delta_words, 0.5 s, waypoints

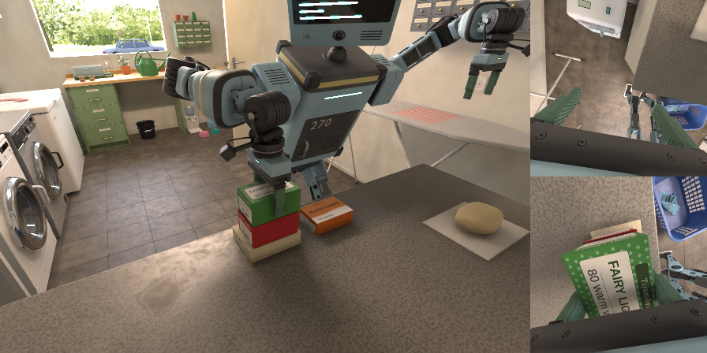R 0 350 522, -1 100 0, -47 0 88, 79. L 703 207 928, 0 100 0, -88 0 -47, 110. Camera 1376, -1 48 88, 100 2 0

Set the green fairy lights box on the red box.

R down 3 open 31 L right 0
